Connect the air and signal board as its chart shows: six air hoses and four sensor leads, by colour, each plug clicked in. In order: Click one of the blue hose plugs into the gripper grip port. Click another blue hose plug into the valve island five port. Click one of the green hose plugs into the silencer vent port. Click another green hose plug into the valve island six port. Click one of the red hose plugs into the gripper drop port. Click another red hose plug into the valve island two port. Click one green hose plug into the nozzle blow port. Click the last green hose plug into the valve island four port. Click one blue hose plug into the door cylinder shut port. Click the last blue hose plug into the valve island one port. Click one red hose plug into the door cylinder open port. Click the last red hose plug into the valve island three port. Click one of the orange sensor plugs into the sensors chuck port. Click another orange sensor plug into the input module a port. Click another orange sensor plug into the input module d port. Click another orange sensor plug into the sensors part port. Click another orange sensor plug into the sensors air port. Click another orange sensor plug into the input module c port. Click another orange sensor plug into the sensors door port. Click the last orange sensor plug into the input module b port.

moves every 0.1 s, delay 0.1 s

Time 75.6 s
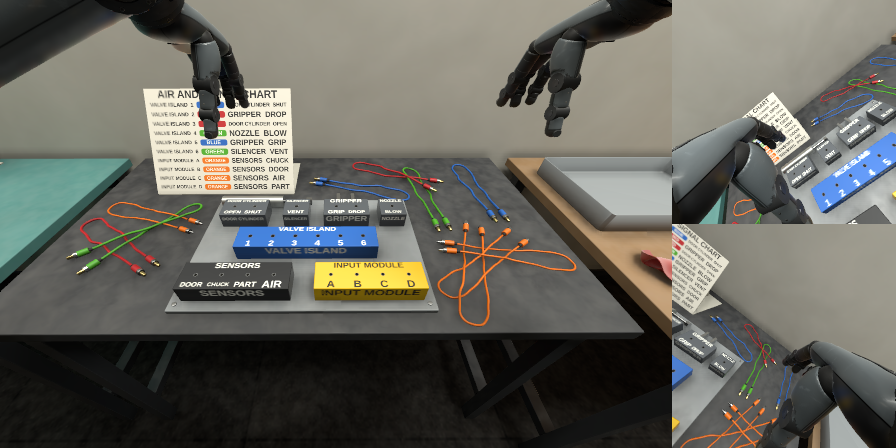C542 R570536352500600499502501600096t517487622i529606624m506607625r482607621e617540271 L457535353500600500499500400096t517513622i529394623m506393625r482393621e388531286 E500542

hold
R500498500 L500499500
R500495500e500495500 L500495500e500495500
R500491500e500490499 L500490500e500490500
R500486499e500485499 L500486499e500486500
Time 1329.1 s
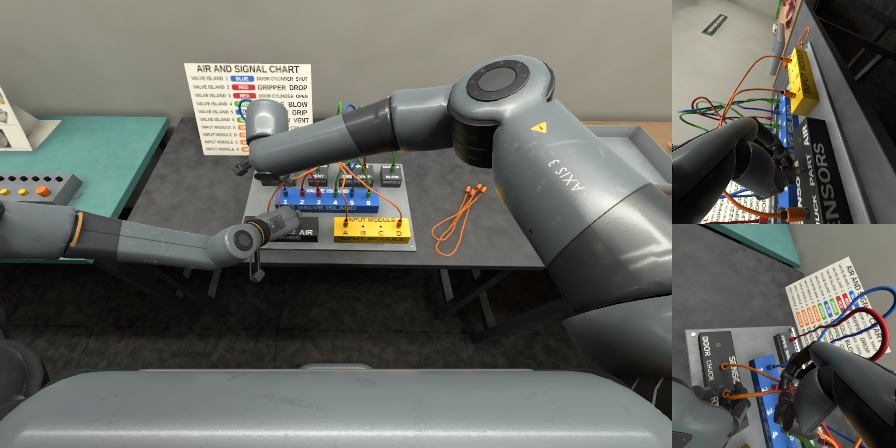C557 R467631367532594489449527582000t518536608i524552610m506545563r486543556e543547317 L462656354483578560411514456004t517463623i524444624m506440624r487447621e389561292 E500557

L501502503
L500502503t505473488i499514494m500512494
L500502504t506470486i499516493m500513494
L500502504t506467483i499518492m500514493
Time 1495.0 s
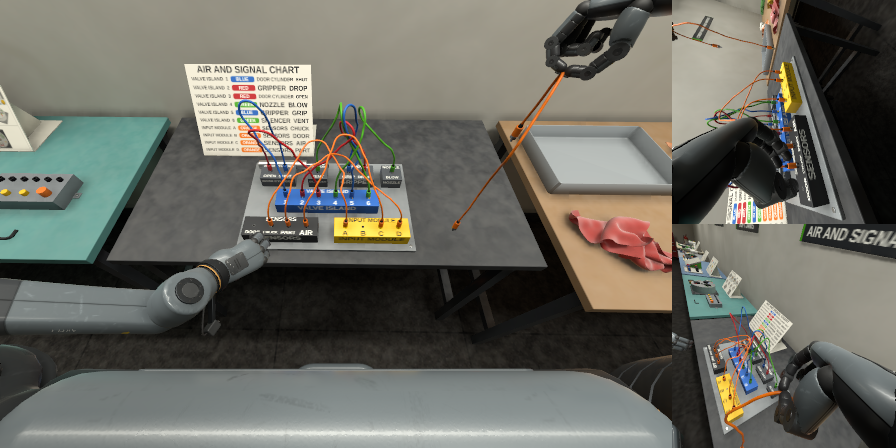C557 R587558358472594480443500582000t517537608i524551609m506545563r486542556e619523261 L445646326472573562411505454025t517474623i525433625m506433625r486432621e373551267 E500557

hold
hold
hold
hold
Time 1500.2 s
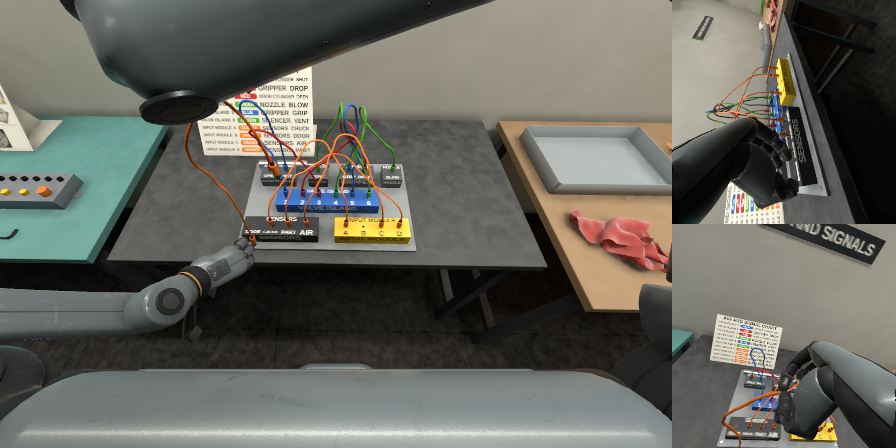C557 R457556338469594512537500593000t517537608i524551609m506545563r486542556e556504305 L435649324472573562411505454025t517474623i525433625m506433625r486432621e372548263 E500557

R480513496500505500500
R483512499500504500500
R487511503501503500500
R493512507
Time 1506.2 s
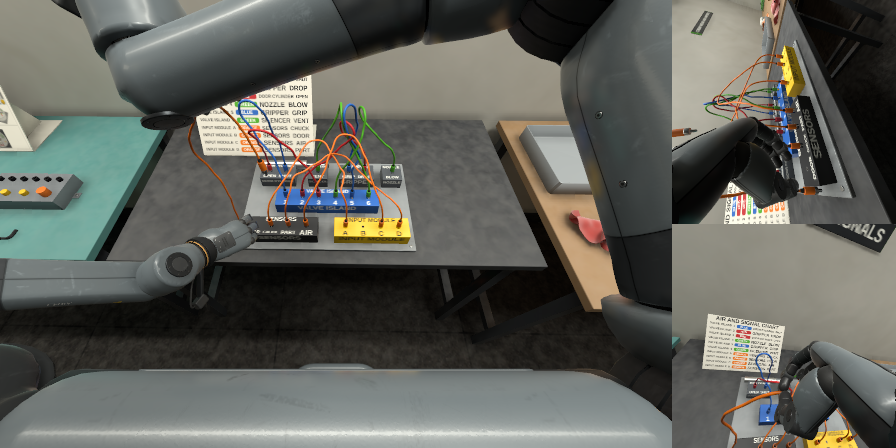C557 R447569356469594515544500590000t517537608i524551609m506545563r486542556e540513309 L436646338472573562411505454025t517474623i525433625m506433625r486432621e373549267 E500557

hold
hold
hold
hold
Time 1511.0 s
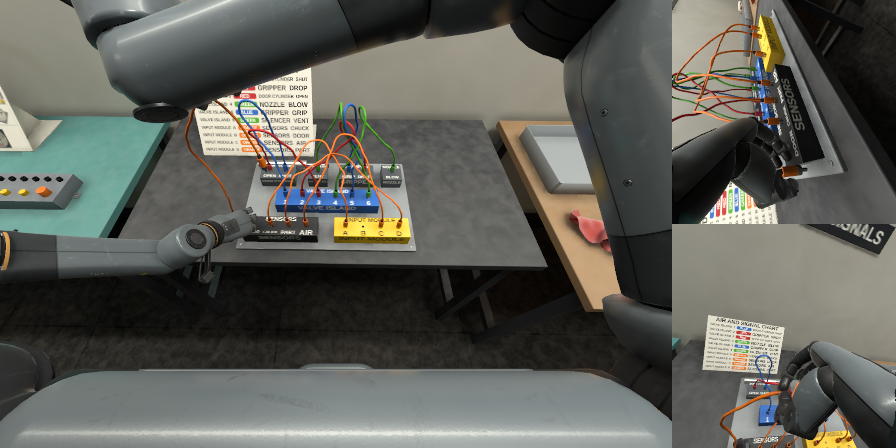C557 R447567356469594515544500590000t517537608i524551609m506545563r486542556e541512309 L428660354464573558412493454025t517474623i525433625m506433625r486432621e378557278 E500557

hold
hold
hold
hold
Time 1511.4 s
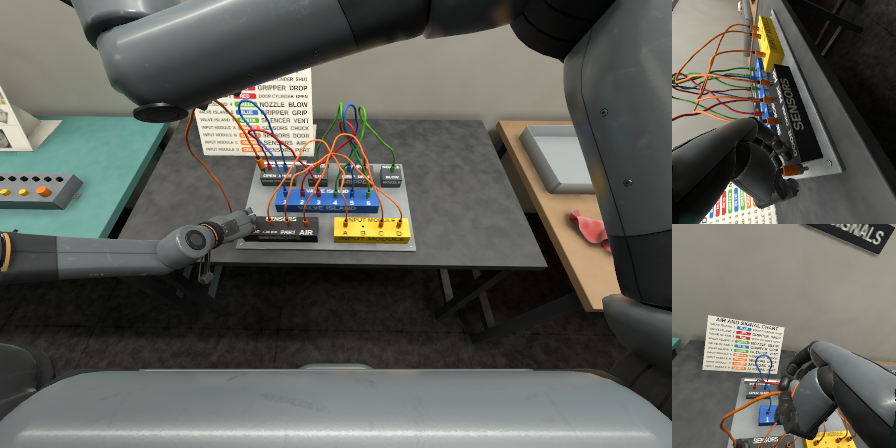C557 R447567356469594515544500590000t517537608i524551609m506545563r486542556e540512309 L428660354464573558412493454025t517474623i525433625m506433625r486432621e378558278 E500557

hold
hold
Lt500498500i500503500m500502500r500503500
Lt500496500i500505500m500505500r501506500
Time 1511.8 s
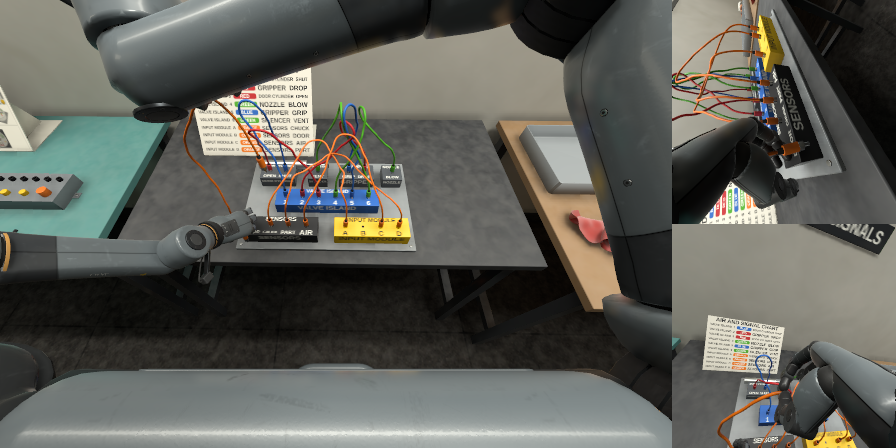C557 R447567356469594515544500590000t517537608i524551609m506545563r486542556e541512309 L428660354464573558412493454025t517474623i525433625m506433625r486432621e378557278 E500557

Lt500496500i499506500m500505500
Lt500496500i499506500m500505500r501506500
Lt500496500i499506500m500505500r501506500
L501500500t499496500i499506500m500505500r501506500
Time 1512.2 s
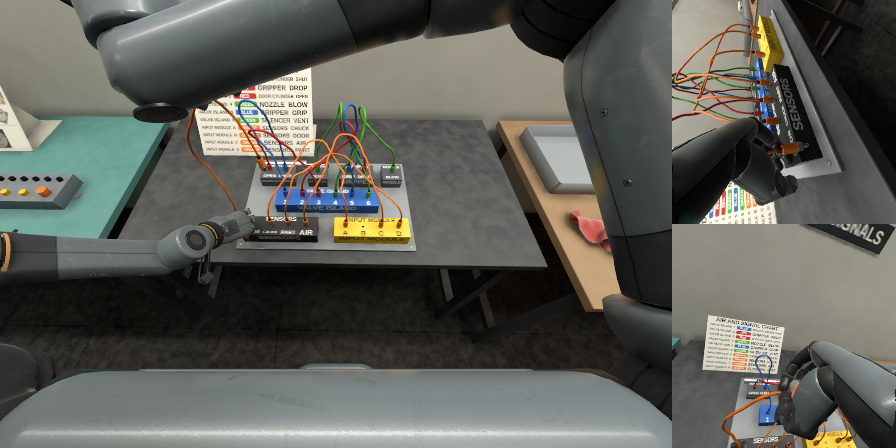C557 R447567356469594515544500590000t517537608i524551609m506545563r486542556e541512309 L428660354464573558412493454014t517470623i525439625m506438625r486439621e378558278 E500557

Lt499496500i499506500m500505500r501506500
Lt500496500i499506500m500505500r501506499
Lt500496500m500505500
Lt500495500i500503499m500505500
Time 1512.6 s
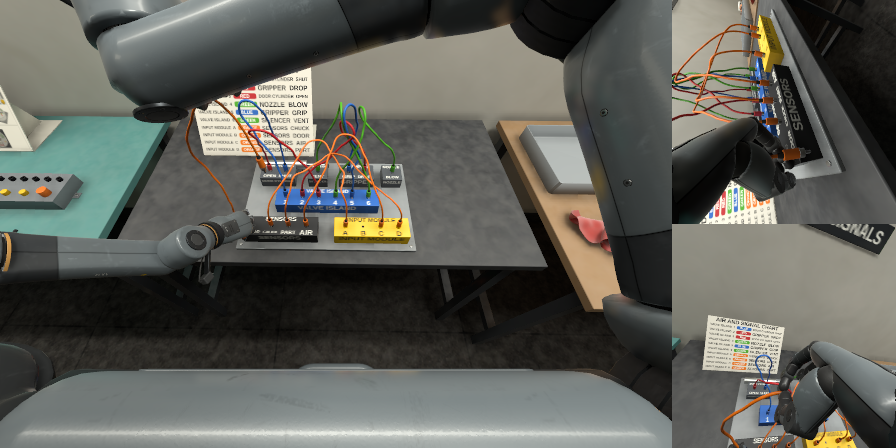C557 R447567356469594515544500590000t517537608i524551609m506545563r486542556e541512309 L428660354464573558412493454003t517465624i524446625m506445625r487447621e378558278 E500557

Lt500495500r500501500
Lt500495500
Lt500497499i500502499m500501499
Lt502486495i499509497m500504498
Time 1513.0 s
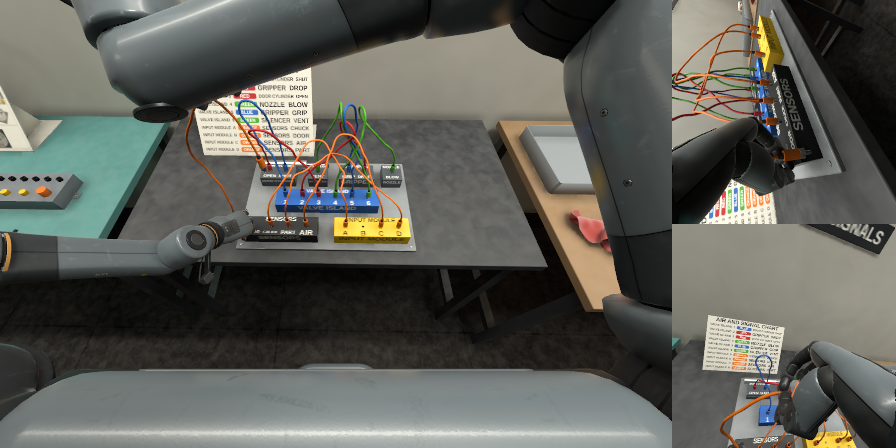C557 R447567356469594515544500590000t517537608i524551609m506545563r486542556e541512309 L428660354464573558412493454000t517460624i524448625m506449625r487448621e378558278 E500557

Lt503480491i499513495m500506497
Lt502489496i499508498m500504499
Lt501498499i500503499m500501500
Lt501500500i500502499m500499500
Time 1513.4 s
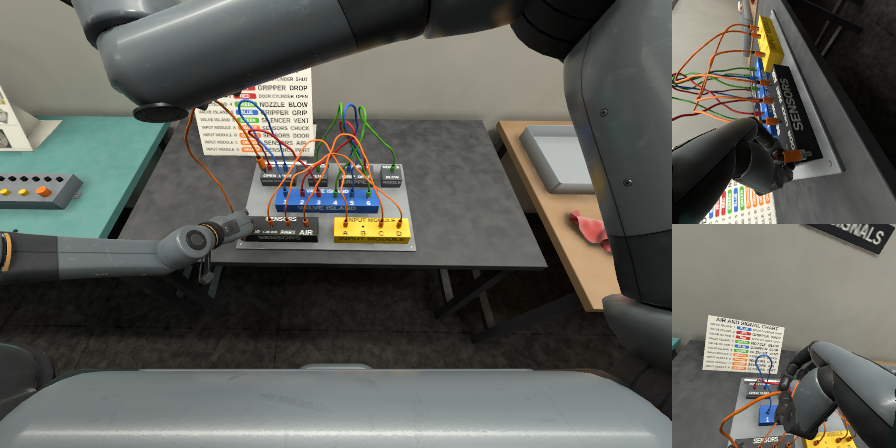C557 R447567356469594515544500590000t517537608i524551609m506545563r486542556e541512309 L428660354464573558412493454000t516458623i524449625m506450624r487448621e378558278 E500557

Lm500500499
Li500501499
Lm500501500
hold
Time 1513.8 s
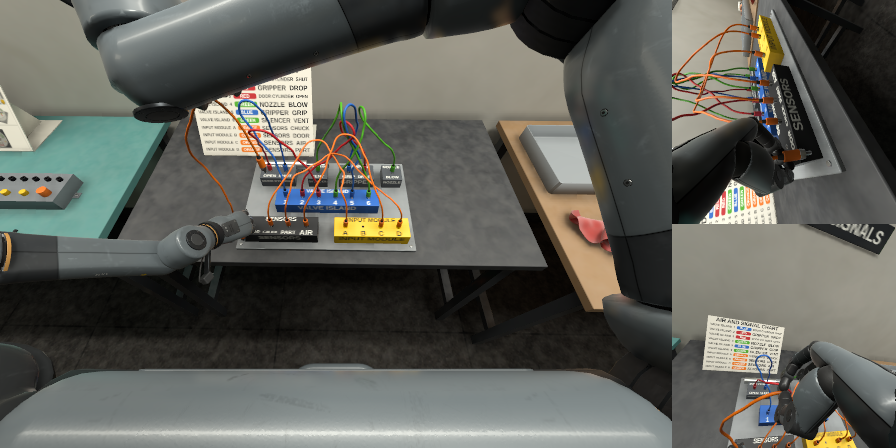C557 R447567356469594515544500590000t517537608i524551609m506545563r486542556e541512309 L428660354464573558412493454000t516460623i524448624m506450624r487448621e378558278 E500557

hold
R501502500 Lt500499499i500501500m500499500r500499500
R501504500 Lt500505500i500495501m500493501r499493501
R501503501 Lt500512501i501486502m500488501r499492500
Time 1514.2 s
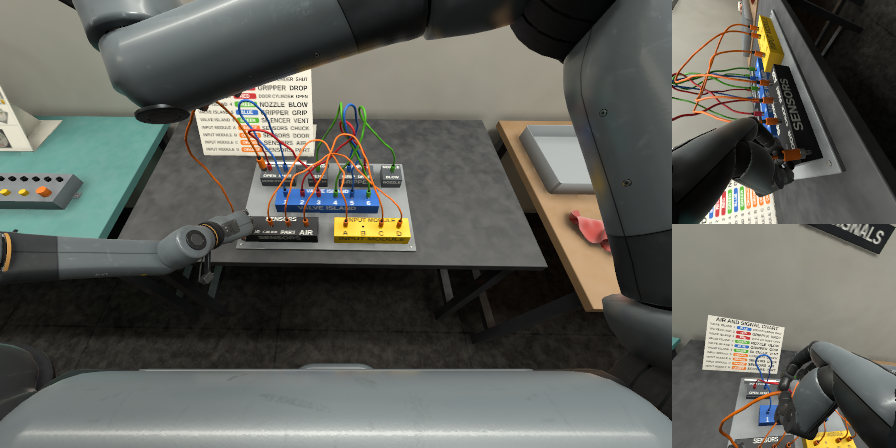C557 R448567357469594515544500590000t517537608i524551609m506545563r486542556e541512309 L428660354464573558412493454000t516460623i524448625m506449624r487448621e378558278 E500557

R501502502 Lt500514500i501485500m500485500r499488500
R502501502 Lt500510500
R503500502 L501500499499500500500i501492499r499492500
R503500502 L504497495498500499500
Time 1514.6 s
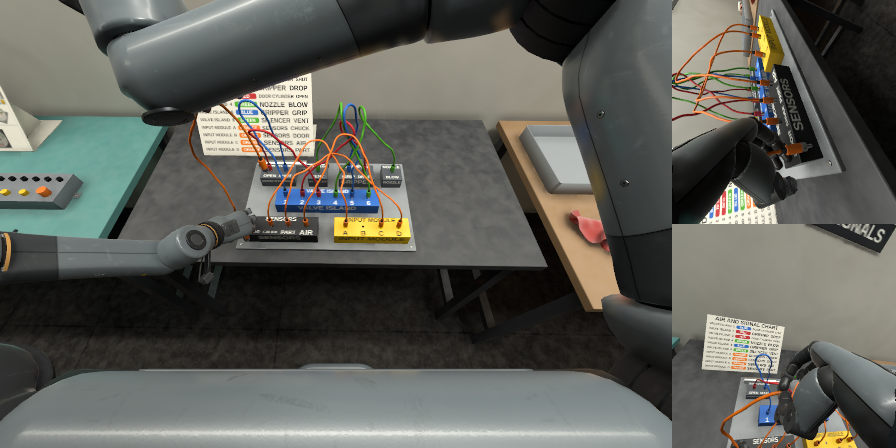C557 R448568357469594515544500590000t517537608i524551609m506545563r486542556e541513309 L428660354464573558412493454022t516473623i525435625m506434624r486436621e378558278 E500557

R502500502 L507494491498500497500i500496499m500499500
L508492490498500496500i500499500
L508492489498500496500i500501500
L509492489498499496500
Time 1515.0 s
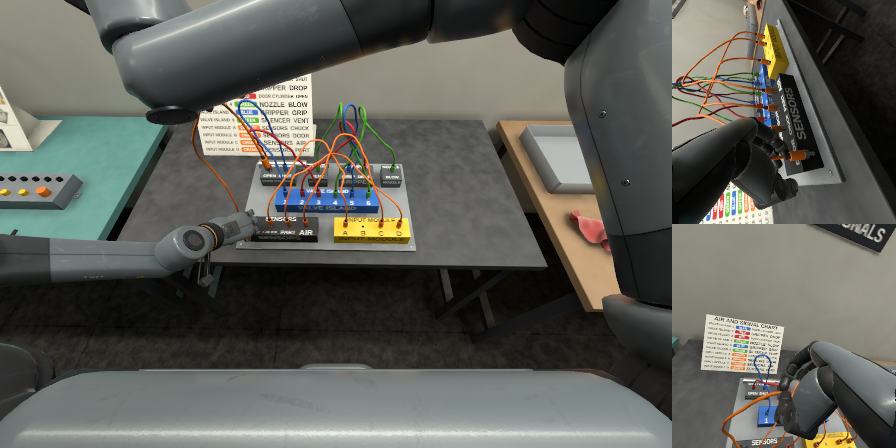C557 R449568358469594515544500590000t517537608i524551609m506545563r486542556e542513309 L431658350467577555411495454025t516474623i526430624m506433624r486433621e377556276 E500557

L508493489498499496500i500502500e498493497
Re499496498 L507494491499500497500
L506495494499500497500
L503498496
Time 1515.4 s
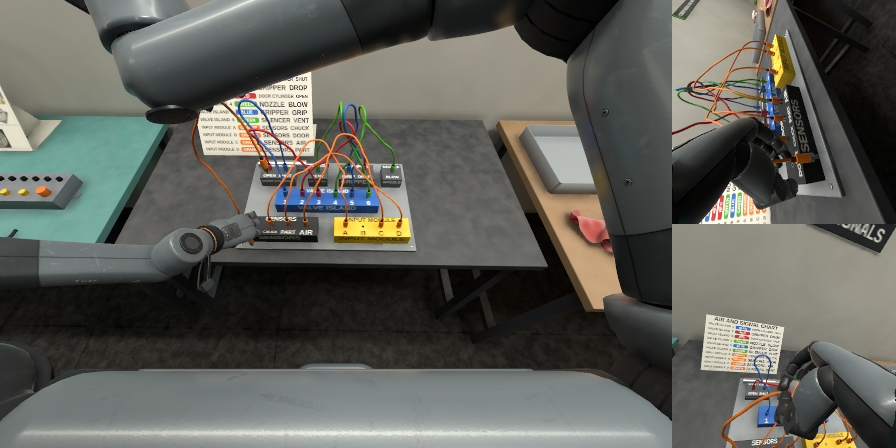C557 R449568358469594516544499590000t517537608i524551609m506545563r486542556e541513309 L435655346471580553412499453024t516474623i525432624m506433624r486433621e376553275 E500557

hold
hold
hold
hold
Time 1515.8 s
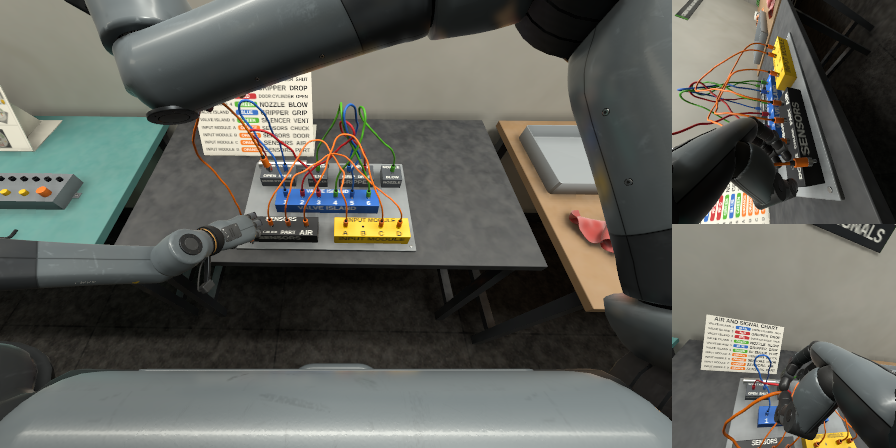C557 R449568358469594515544500590000t517537608i524551609m506545563r486542556e541512309 L435655345472580553412500453024t516474623i525433624m506433624r486433621e376553274 E500557

hold
hold
hold
hold
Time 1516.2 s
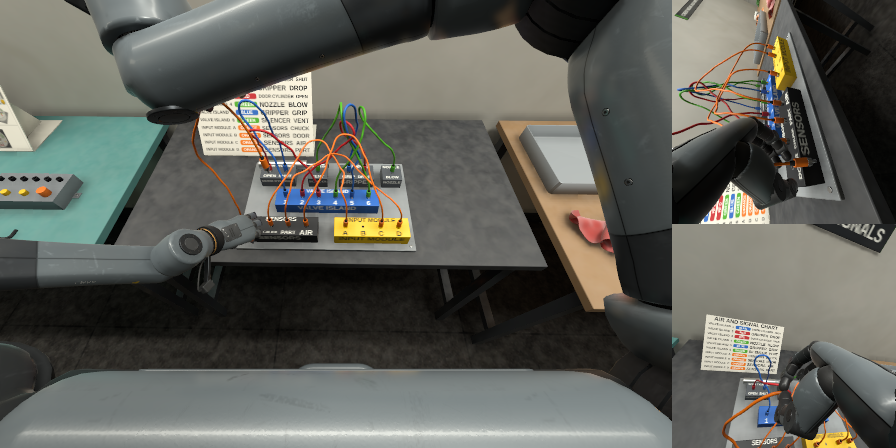C557 R449568358469594515544500590000t517537608i524551609m506545563r486542556e541512309 L435655345472580553412500453024t516474623i525433624m506433624r486433621e376553274 E500557

hold
hold
hold
hold
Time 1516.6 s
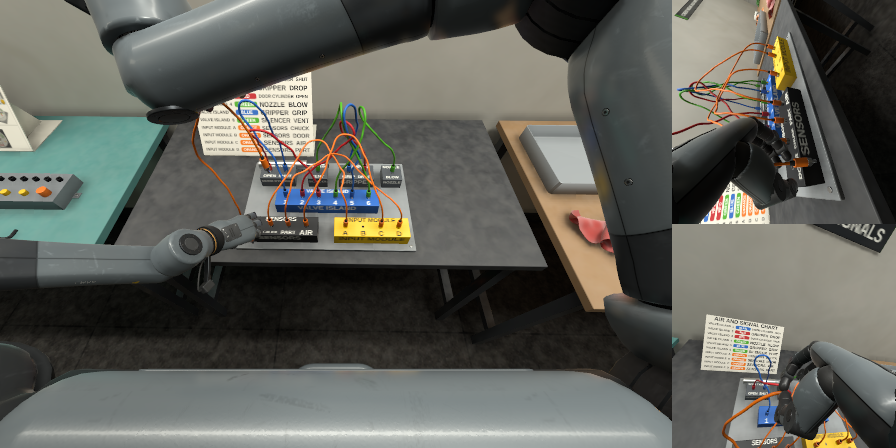C557 R449568358469594515544500590000t517537608i524551609m506545563r486542556e541512309 L435655345472580553412500453024t516474623i525433624m506433624r486433621e376553274 E500557

hold
L504499499
L508499498
L509499498
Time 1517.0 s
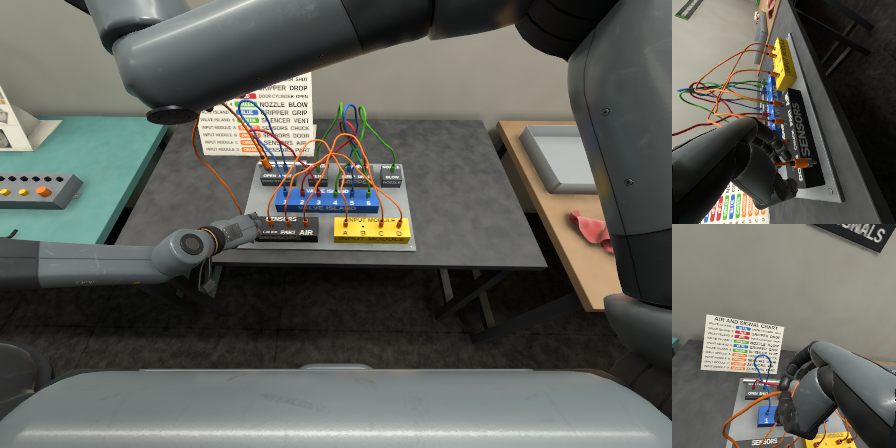C557 R449568358469594515544500590000t517537608i524551609m506545563r486542556e541512309 L436655345472580553412500453024t516474623i525433624m506433624r486433621e376553274 E500557

L509499499
L508499499
L506500499
L504500499
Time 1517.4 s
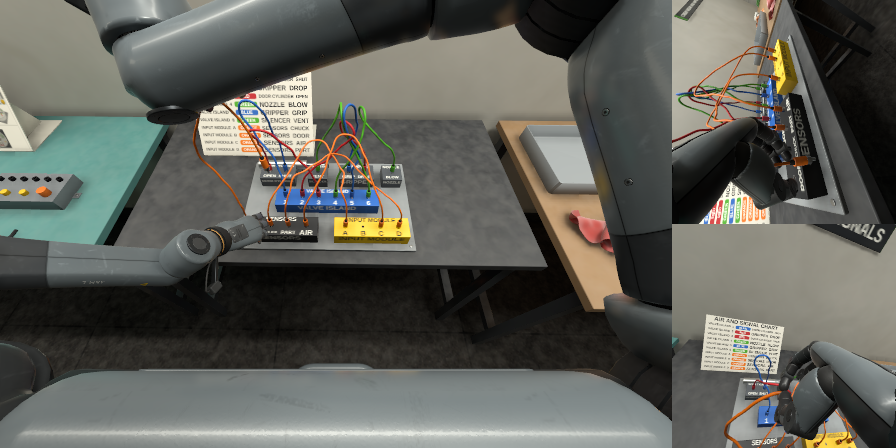C557 R449568358469594515544500590000t517537608i524551609m506545563r486542556e541512309 L439655344472580553412500453024t516474623i525433624m506433624r486433621e377554276 E500557

hold
hold
hold
hold
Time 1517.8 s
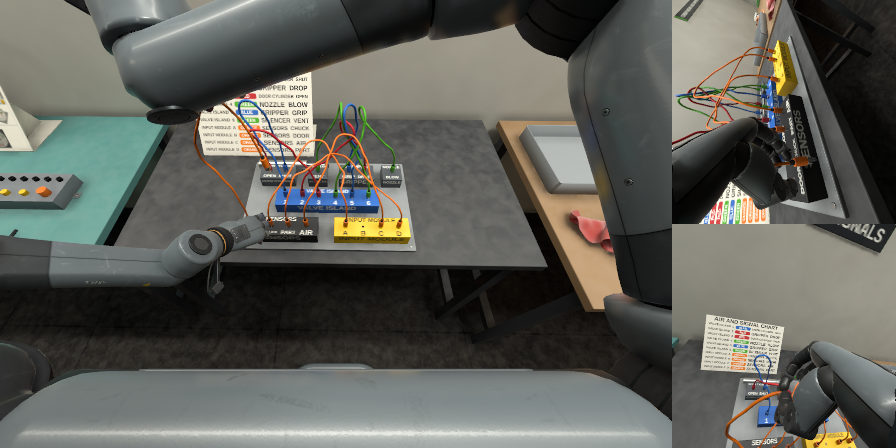C557 R449568358469594515544500590000t517537608i524551609m506545563r486542556e541512309 L440655344472580553412500453024t516474623i525433624m506433624r486433621e377554277 E500557

hold
hold
R500500499 L495500500
R499499498 L489500501
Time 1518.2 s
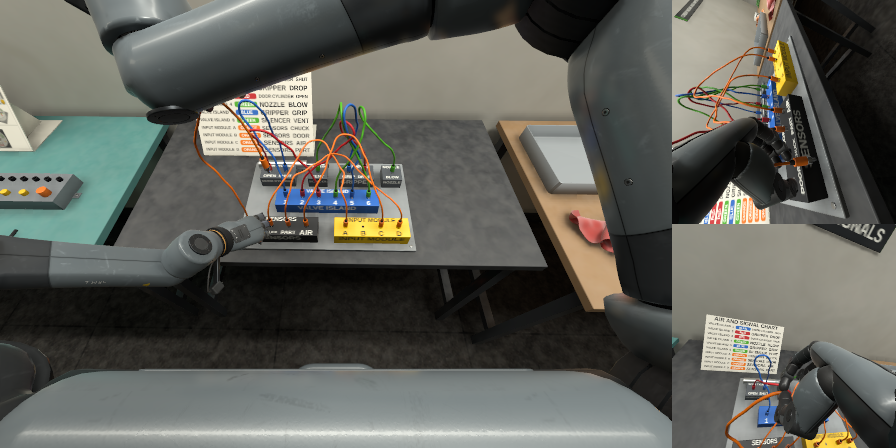C557 R449568358469594515544500590000t517537608i524551609m506545563r486542556e541512309 L440655344472580553412500453024t516474623i525433624m506433624r486433621e377554277 E500557

R498499497 L487500501
R498500497 L488500501
R498500498 L488500501
R498500498 L489500502
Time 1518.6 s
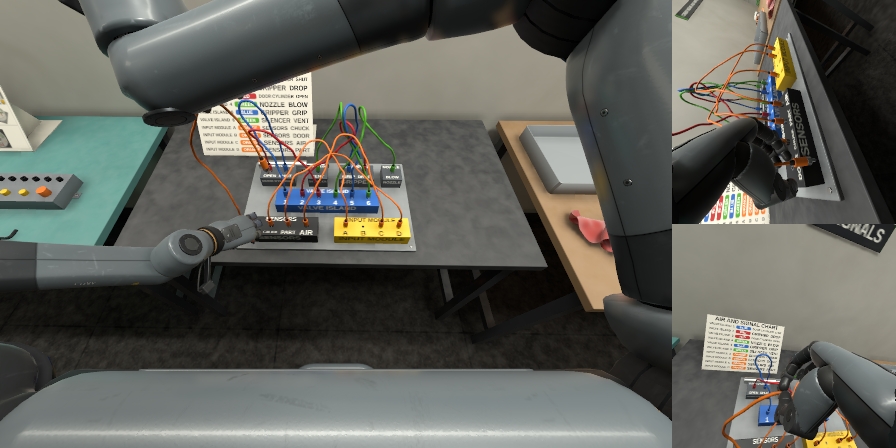C557 R448568357469594515544500590000t517537608i524551609m506545563r486542556e541512309 L435655345472580553412500453024t516474623i525433624m506433624r486433621e376553274 E500557

R499500498 L493500503
R499500497 L497500505
L500499507
R499500498 L502499508
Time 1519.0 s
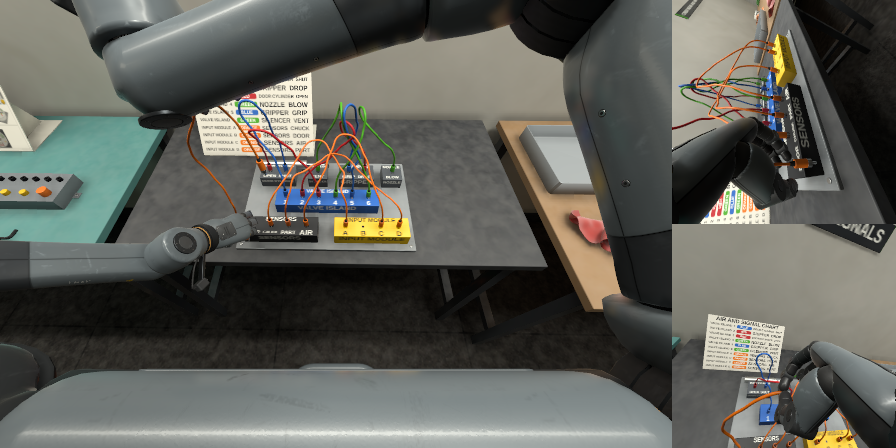C557 R447568356469594515544500590000t517537608i524551609m506545563r486542556e540512309 L432655346472580553412500453024t516474623i525433624m506433624r486433621e375553272 E500557

L503500507
R500499500 L505500506
L506500505
L507500505
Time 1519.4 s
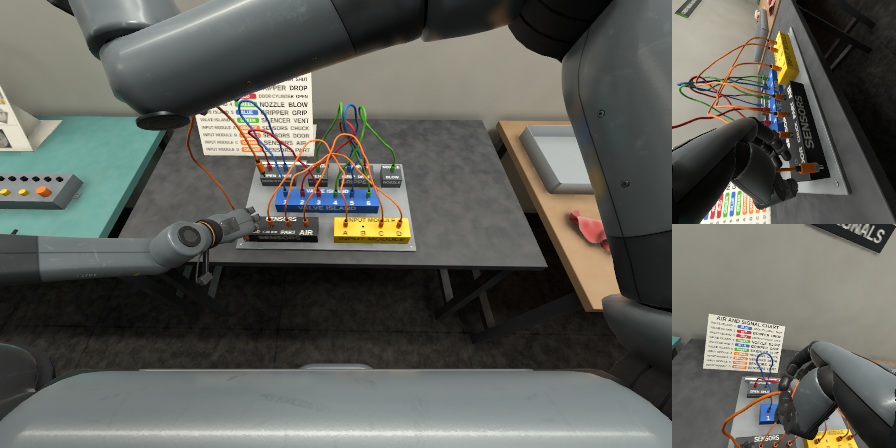C557 R447568356469594515544500590000t517537608i524551609m506545563r486542556e540512309 L434655349472580553412500453024t516474623i525433624m506433624r486433621e376554274 E500557

L507499504
L506499502
hold
L501500500
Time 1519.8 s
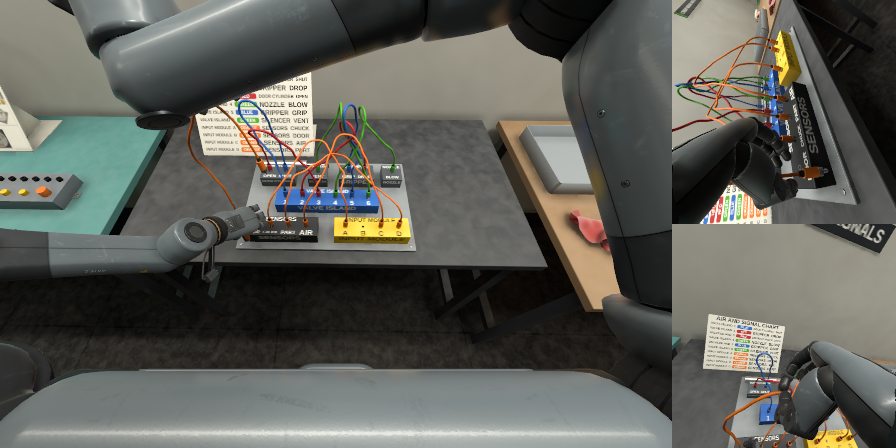C557 R447568356469594515544500590000t517537608i524551609m506545563r486542556e540512309 L436654351472580553412500453024t516474623i525433624m506433624r486433621e377554277 E500557

hold
hold
hold
hold
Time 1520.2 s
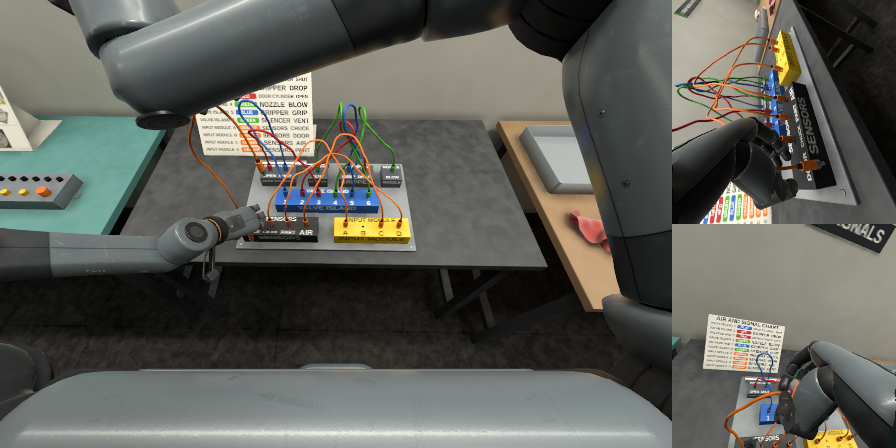C557 R447568356469594515544500590000t517537608i524551609m506545563r486542556e540512309 L436655351472580553412500453024t516474623i525433624m506433624r486433621e378554277 E500557

hold
hold
hold
hold
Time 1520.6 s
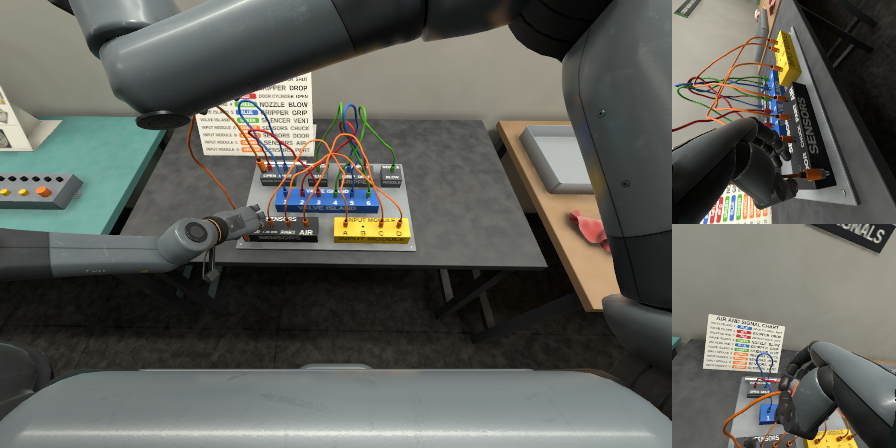C557 R447568356469594515544500590000t517537608i524551609m506545563r486542556e540512309 L436655351472580553412500453024t516474623i525433624m506433624r486433621e377554277 E500557

hold
hold
hold
hold
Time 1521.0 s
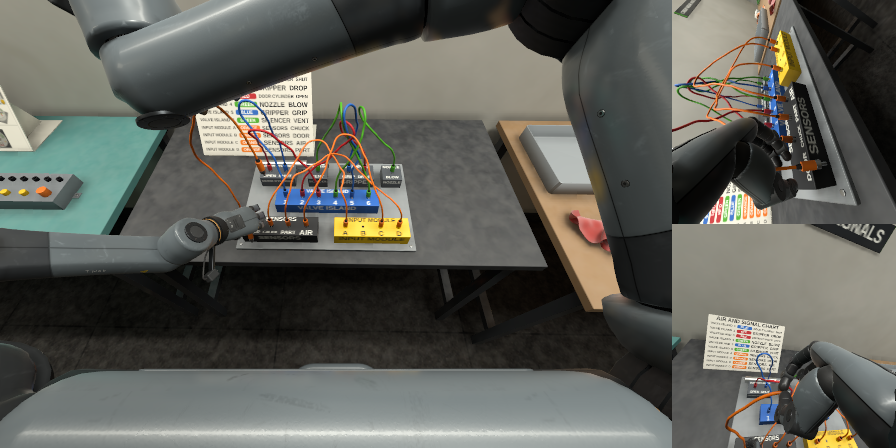C557 R447568356469594515544500590000t517537608i524551609m506545563r486542556e540512309 L436655351472580553412500453024t516474623i525433624m506433624r486433621e377554277 E500557

hold
hold
hold
hold
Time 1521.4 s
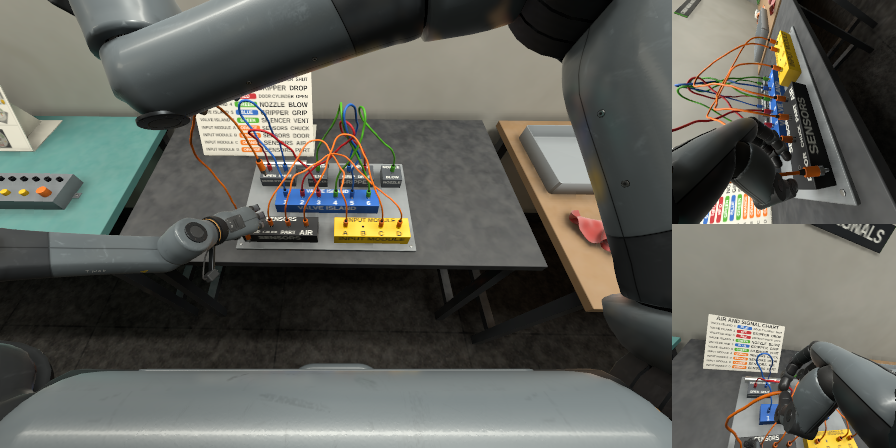C557 R447568356469594515544500590000t517537608i524551609m506545563r486542556e540512309 L436655351472580553412500453024t516474623i525433624m506433624r486433621e377554277 E500557

hold
hold
hold
hold
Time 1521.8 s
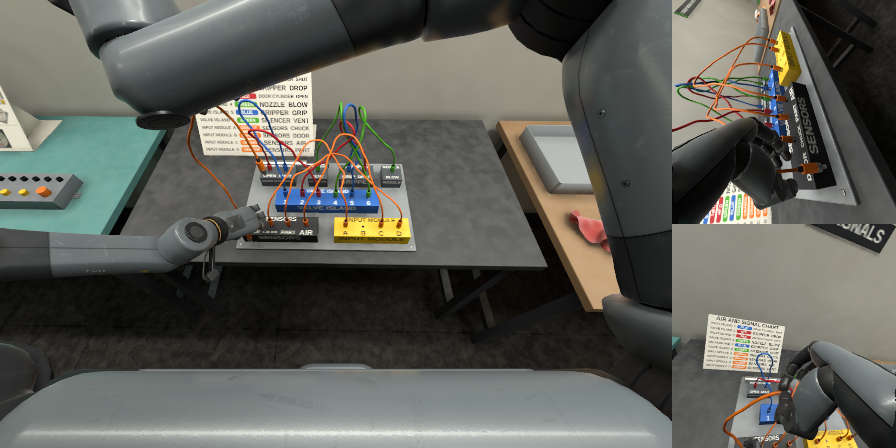C557 R447568356469594515544500590000t517537608i524551609m506545563r486542556e540512309 L436655351472580553412500453024t516474623i525433624m506433624r486433621e377554277 E500557

hold
hold
hold
hold
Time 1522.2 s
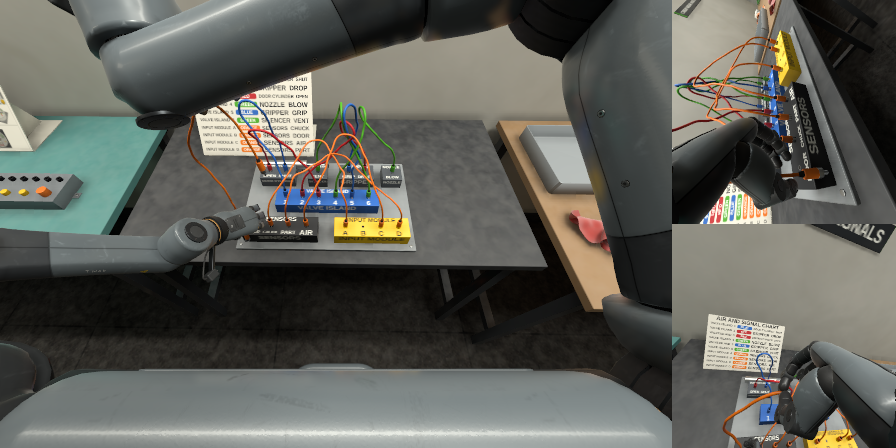C557 R447568356469594515544500590000t517537608i524551609m506545563r486542556e540512309 L436655351472580553412500453024t516474623i525433624m506433624r486433621e377554277 E500557

hold
hold
hold
hold
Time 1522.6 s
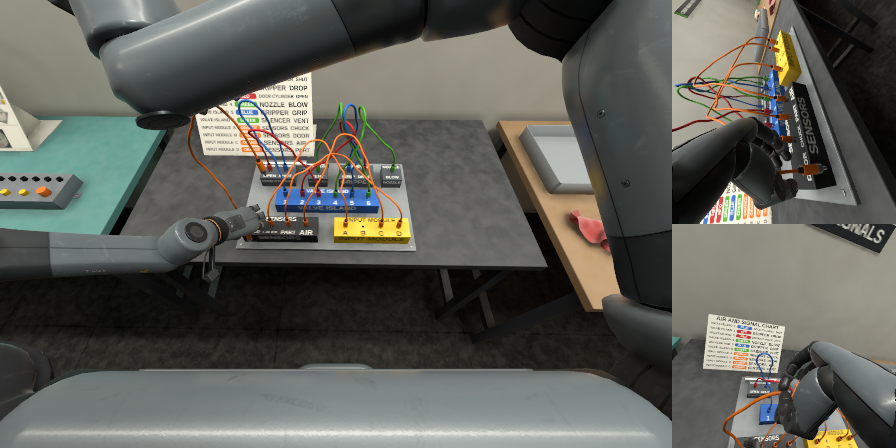C557 R447568356469594515544500590000t517537608i524551609m506545563r486542556e540512309 L436655351472580553412500453024t516474623i525433624m506433624r486433621e377554277 E500557

hold
hold
hold
hold
